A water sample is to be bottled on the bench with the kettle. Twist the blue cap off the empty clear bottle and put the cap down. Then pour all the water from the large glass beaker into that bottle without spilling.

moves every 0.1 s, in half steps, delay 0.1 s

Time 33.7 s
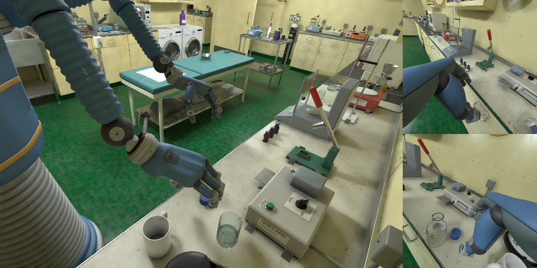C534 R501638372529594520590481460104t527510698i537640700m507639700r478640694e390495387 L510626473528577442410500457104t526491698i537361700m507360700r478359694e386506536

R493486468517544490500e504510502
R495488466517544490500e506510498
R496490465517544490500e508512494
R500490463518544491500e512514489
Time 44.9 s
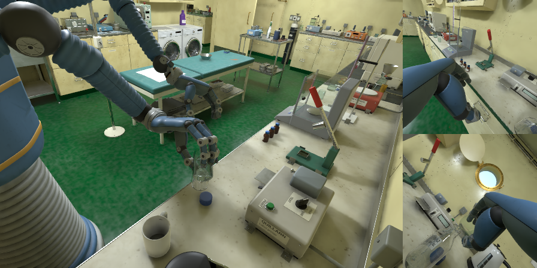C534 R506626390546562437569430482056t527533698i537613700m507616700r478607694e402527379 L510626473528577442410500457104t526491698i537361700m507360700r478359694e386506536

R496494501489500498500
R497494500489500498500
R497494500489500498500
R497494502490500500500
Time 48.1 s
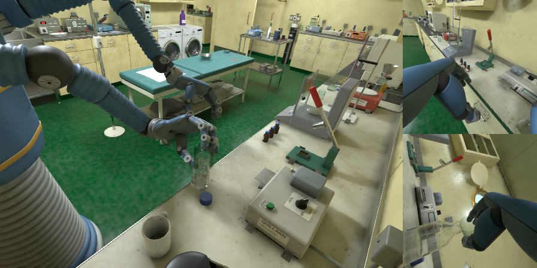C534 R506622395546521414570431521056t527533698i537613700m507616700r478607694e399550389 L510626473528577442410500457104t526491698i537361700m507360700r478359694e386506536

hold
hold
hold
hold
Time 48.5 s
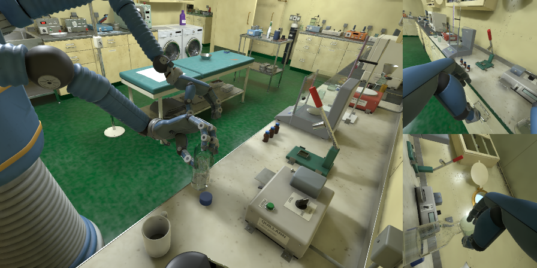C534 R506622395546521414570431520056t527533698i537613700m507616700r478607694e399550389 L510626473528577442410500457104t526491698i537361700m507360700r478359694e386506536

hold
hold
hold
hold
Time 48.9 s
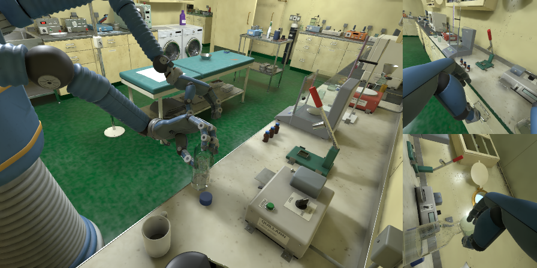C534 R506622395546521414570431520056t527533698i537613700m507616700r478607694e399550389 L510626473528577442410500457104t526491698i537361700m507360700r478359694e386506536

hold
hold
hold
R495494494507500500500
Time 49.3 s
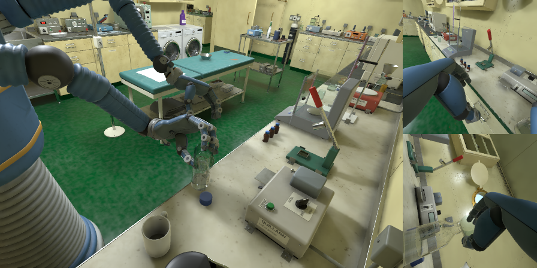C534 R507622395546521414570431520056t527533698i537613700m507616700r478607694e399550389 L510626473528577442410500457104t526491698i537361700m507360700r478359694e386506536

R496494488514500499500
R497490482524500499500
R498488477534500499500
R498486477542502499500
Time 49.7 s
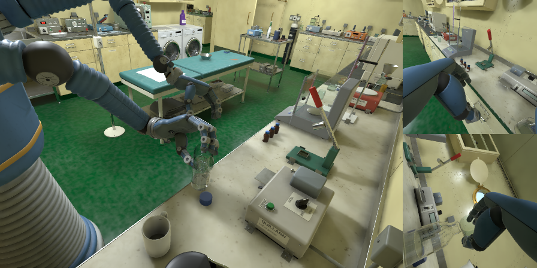C534 R506622394547530417569429513056t527533698i537613700m507616700r478607694e400545386 L510626473528577442410500457104t526491698i537361700m507360700r478359694e386506536

R497486472547502500500
R495488474547502500500
R497488472547502500500
R496488475547502500500
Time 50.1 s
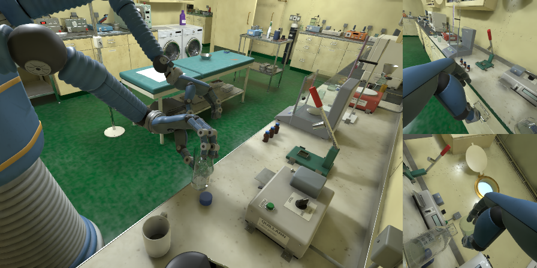C534 R506622390547551428569428494056t527533698i537613700m507616700r478607694e404534375 L510626473528577442410500457104t526491698i537361700m507360700r478359694e386506536

R498488474549502498500
R496486475550502500500
R498486474549502498500
R498486474547500500500
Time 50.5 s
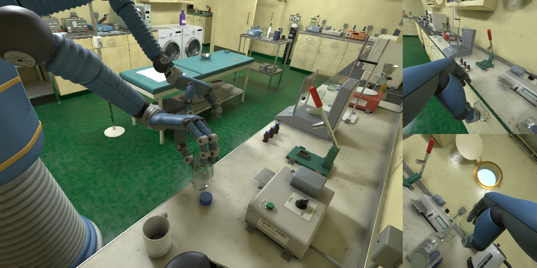C534 R506622388547569445568432473056t527533698i537613700m507616700r478607694e406525361 L510626473528577442410500457104t526491698i537361700m507360700r478359694e386506536

R498486471547502500500
R503488460545506496500
R512494449542512493500e504508422
R518510441540520490500e505534434
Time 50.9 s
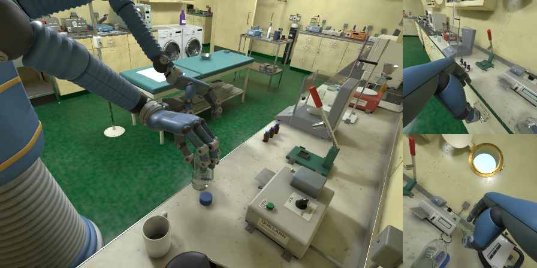C534 R507621383548580465566441455056t527533698i537613700m507616700r478607694e406520346 L510626473528577442410500457104t526491698i537361700m507360700r478359694e386506536

R523522438538524487500
R524532442538526487500
R524536445536526485500
R523538448538526484500
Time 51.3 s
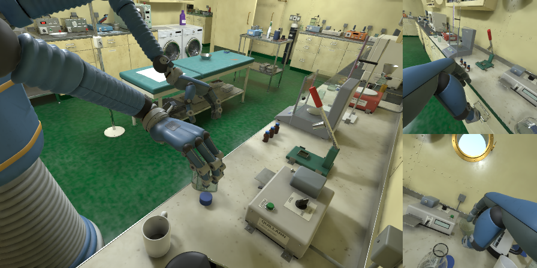C534 R511626375549584476554449433056t527533698i537613700m507616700r478607694e407526337 L510627473528577442410500457104t526491698i537361700m507360700r478359694e386506536

R522538446537526482500
R520538447537526482500
R522536446536526485500
R520536447536526485500
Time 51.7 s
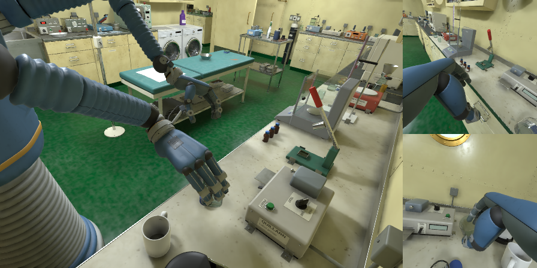C534 R516633367554583486539461416056t527533698i537613700m507616700r478607694e407534331 L510626473528577442410500457104t526491698i537361700m507360700r478359694e386506537

R521532444536526485500
R521532444536526485500
R521530444536526485500
R522530443536526485500
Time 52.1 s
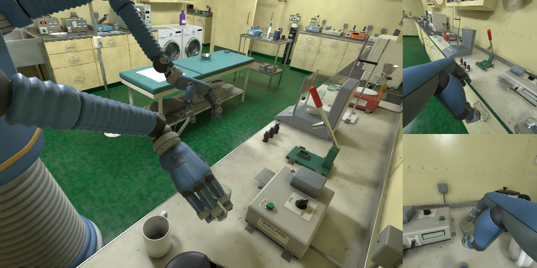C534 R520639358559580495522478405056t527533698i537613700m507616700r478607694e406540325 L510626473528577442410500457104t526491698i537361700m507360700r478359694e386506537

R524528442536524485500
R526532438534522485500
R525534441528518487500
R518542454517512492500
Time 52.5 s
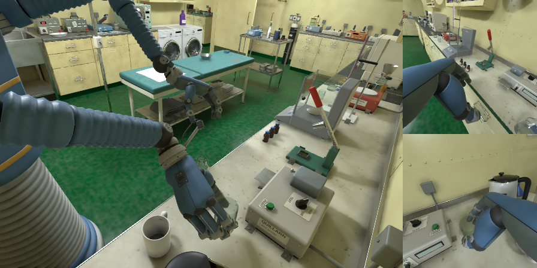C534 R526645349566575502507496400056t527533698i537613700m507616700r478607694e405546319 L510626473528577442410500457104t526491698i537361700m507360700r478359694e386506537

R511542474
R503536490502502499500e500548523
R499526498
R496514501
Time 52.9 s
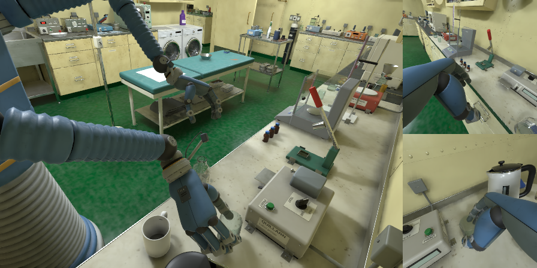C534 R528652346567574503505500400056t527533698i537613700m507616700r478607694e404551319 L510626473528577442410500457104t526491698i537361700m507360700r478359694e386506536

hold
hold
Rt501521496i499487498m500492498
Rt500507499i500496499m500497499
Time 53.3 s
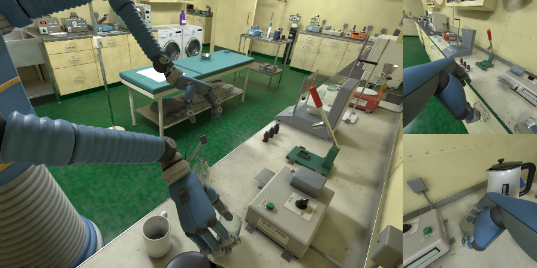C534 R527653346567574503504500400056t527533698i537613700m507616700r478607694e404552319 L510626473528577442410500457104t526491698i537361700m507360700r478359694e386506537

Rt500499500i500501500m500501500r500501500
R496496501t500498500i500502500m500502500r500503500
Rt500497500i500503500m500503500r500504500
Rt500496500i500504500m500504500r500505500
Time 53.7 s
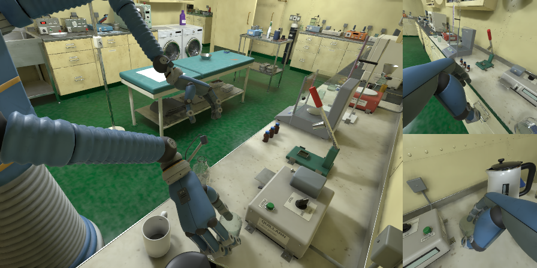C534 R527653346567574503505500400062t527530698i538616700m507618700r478609694e404552319 L510626473528577442410500457104t526491698i537361700m507360700r478359694e386506537

Rt499489500i500514500m500512500r500519500
Rt499482500i500520500m500518500r500521500
Rt500484500i499519500m500517499r500518501
Rt500490500r500515500
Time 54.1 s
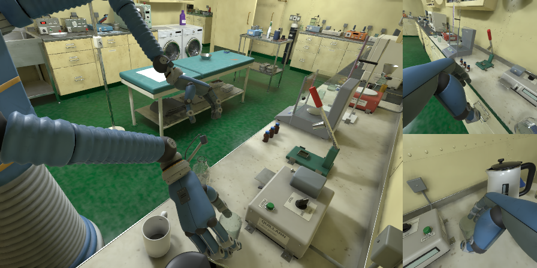C534 R527653346567574503504500400096t526514698i537635700m507636700r478631694e404552319 L510626473528577442410500457104t526491698i537361700m507360700r478359694e386506537

hold
Ri500501500m500501500
hold
hold
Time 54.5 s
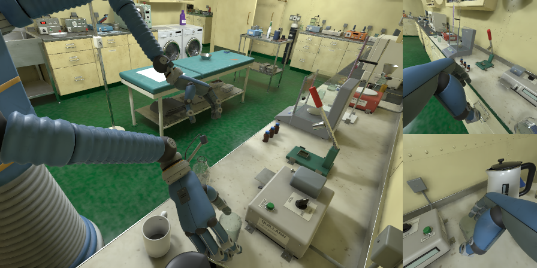C534 R527653346567574503505500400104t526510698i537639700m507640699r478640694e404552319 L510626473528577442410500457104t526491698i537361700m507360700r478359694e386506537

R496496498
R494494499
R493492498
R489486498
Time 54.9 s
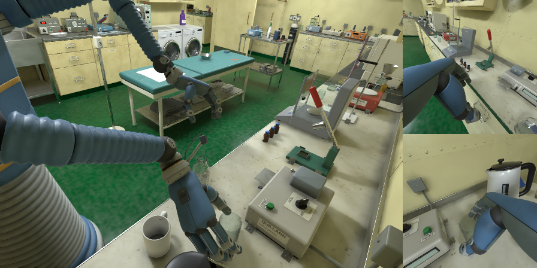C534 R527652346567574503505500400104t526510698i537639700m507640699r478640694e404552319 L510626473528577442410500457104t526491698i537361700m507360700r478359694e386506537

R482480499
R474472499
R468466497
R459454496
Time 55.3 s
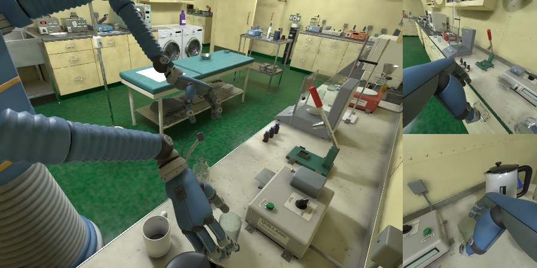C534 R524649346567574503504500400104t526510698i537639700m507640699r478640694e404549316 L510626473528577442410500457104t526491698i537361700m507360700r478359694e386506537

R449438496
R436416495
R428400494
R428392494e481438452
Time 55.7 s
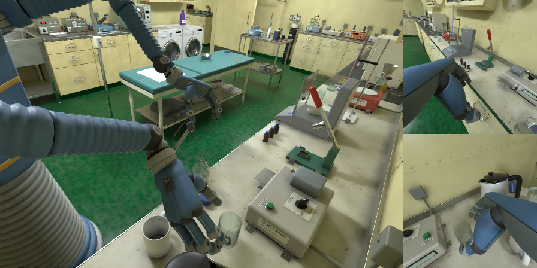C534 R515637345568573503505500400104t526510698i537639700m507640699r478640694e401539307 L510626473527577442410500457104t526491698i537361700m507360700r478359694e386506537

R434392495e480446453
R448410497e484456469
R462430499e489470478
R479460498e496486495
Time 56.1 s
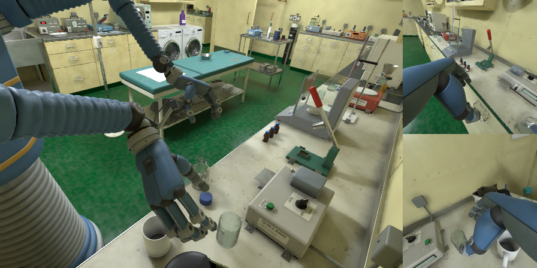C534 R505621345568574503505500400104t526510698i537639700m507640699r478640694e398530299 L510626472528577442410500457104t526491698i537361700m507360700r478359694e386506537

R487484500e502496506
Re504506509
R497496500500500500500
hold
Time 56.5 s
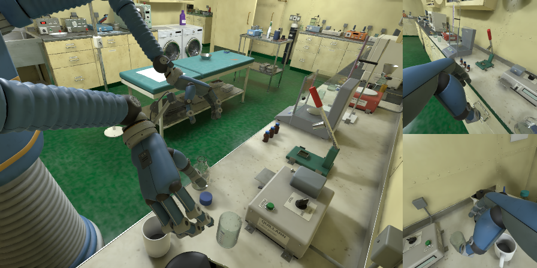C534 R504619345567574503505500400104t526510698i537639700m507640699r478640694e397529298 L510626473528577442410500457104t526491698i537361700m507360700r478359694e386506536

hold
hold
hold
hold
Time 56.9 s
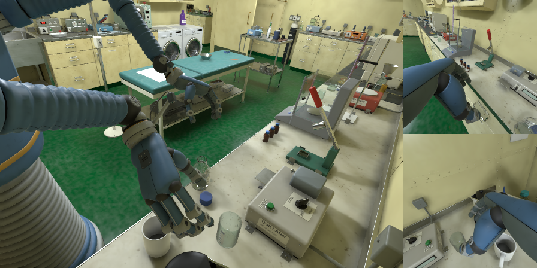C534 R504619344567574503505500400104t526510698i537639700m507640699r478640694e397529298 L510626472528577442410500457104t526491698i537361700m507360700r478359694e386506536

hold
hold
hold
hold
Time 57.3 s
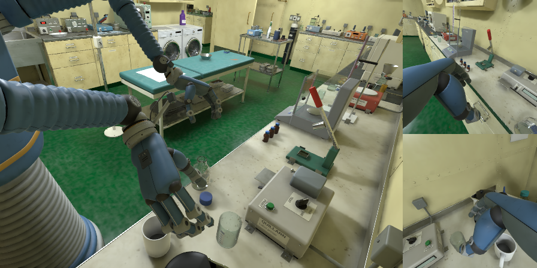C534 R504619344567574503505500400104t526510698i537639700m507640699r478640694e397529298 L510626473528577442410500457104t526491698i537361700m507360700r478359694e386506536

hold
hold
hold
hold
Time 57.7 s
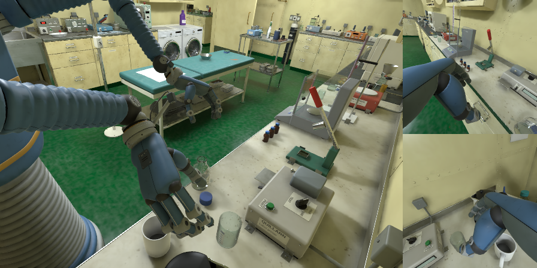C534 R504619344567574503505500400104t526510698i537639700m507640699r478640694e397529298 L510626473528577442410500457104t526491698i537361700m507360700r478359694e386506536

hold
hold
hold
hold
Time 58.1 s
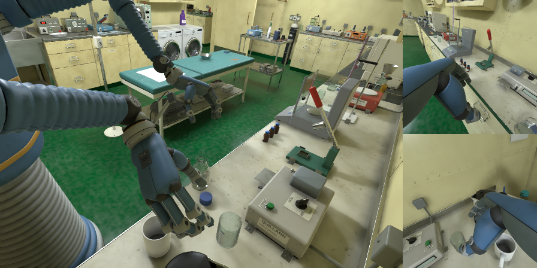C534 R504619344567574503505500400104t526510698i537639700m507640699r478640694e397529298 L510626473528577442410500457104t526491698i537361700m507360700r478359694e386506536

done
